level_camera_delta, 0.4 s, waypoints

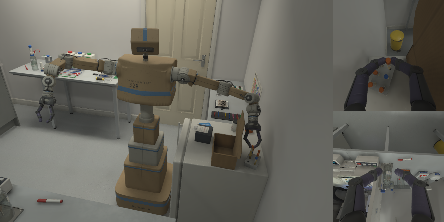R -709 758 1171, -10 87 -49, 98 1 -19, 29, tips 0 -23 146, 0 23 146. L 548 843 1094, -12 66 -74, -98 2 18, 8, tips 0 12 145, 0 -13 146. Base. Camera 991, 2 49 87, 100 -4 0

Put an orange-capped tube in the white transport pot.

R500500500t500500500i500501500 L517429553532548459492t500487494i500521491 B500500500
